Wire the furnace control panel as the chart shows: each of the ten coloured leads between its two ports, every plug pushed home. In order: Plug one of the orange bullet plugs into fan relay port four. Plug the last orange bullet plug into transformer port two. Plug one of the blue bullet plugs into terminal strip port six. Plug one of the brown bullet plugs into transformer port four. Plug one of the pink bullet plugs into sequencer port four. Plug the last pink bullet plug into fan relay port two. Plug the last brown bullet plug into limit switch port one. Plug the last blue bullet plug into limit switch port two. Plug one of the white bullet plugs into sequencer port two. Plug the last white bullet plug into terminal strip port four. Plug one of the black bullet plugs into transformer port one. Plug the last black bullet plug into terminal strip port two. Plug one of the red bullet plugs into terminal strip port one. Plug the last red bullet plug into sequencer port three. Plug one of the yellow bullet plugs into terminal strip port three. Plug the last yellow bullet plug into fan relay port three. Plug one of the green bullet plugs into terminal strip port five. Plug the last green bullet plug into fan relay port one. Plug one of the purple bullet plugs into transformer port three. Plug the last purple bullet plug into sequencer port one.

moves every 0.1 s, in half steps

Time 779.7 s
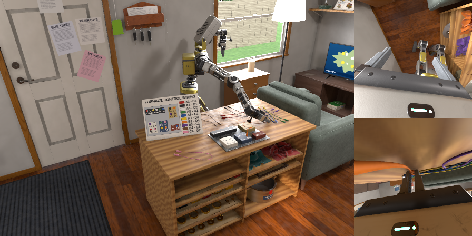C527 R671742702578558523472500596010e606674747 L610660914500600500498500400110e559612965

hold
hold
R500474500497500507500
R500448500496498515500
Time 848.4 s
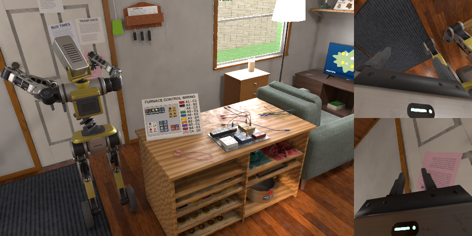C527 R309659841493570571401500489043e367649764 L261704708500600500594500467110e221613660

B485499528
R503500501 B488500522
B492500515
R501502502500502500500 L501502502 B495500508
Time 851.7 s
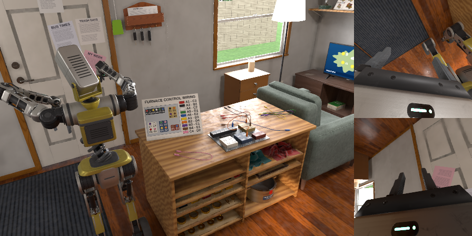C527 R354659754494570572400500492043e411649676 L303705622500600500594500465110e263613575

B434500501
B437500500
B441500500
B446500501
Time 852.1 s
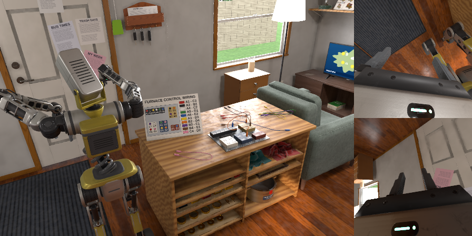C527 R365659729494570572400500492043e423649651 L315705597500600500594500465110e275613550

B451500501
B457500500
B463500500
B471500500
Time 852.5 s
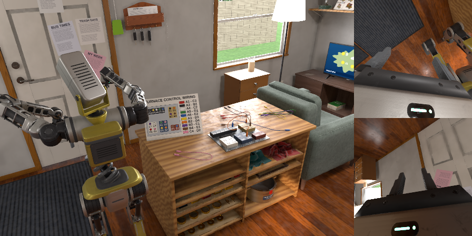C527 R373659712494570572400500491043e431649634 L323705580500600500594500465110e283613533

B478500501
B485500500
hold
B497500502
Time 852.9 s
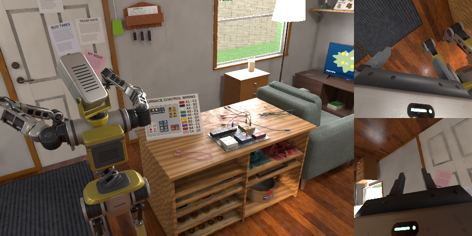C527 R376659705494569572400500491043e434649628 L326705573500600500594501465110e286613526

B497500507
B493500514
B489500520
R497498499 L499500498 B484499527
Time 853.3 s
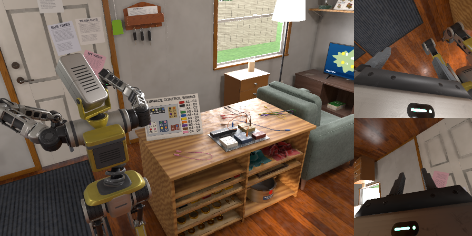C527 R370659702491570571401500488043e431649626 L325705568500600500595500469110e287613520

B481499533
B478499539
B476499544
R499500498 B473499549
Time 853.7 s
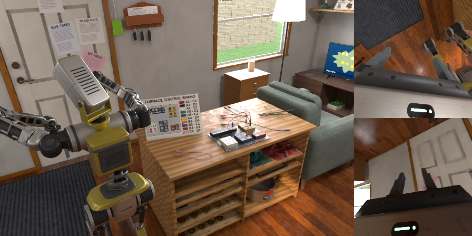C527 R354659689483570570403500477043e423649621 L325705551500600500598500480110e292613498

B470499555
B467498560
L501500497 B465498564
R500500500 B463498568
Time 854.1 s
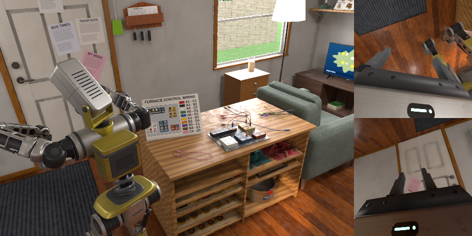C527 R332659665471570566408500460043e411649610 L328705524500600500600500498110e305613466

B461497572
B458497576
B457497578
B456497580
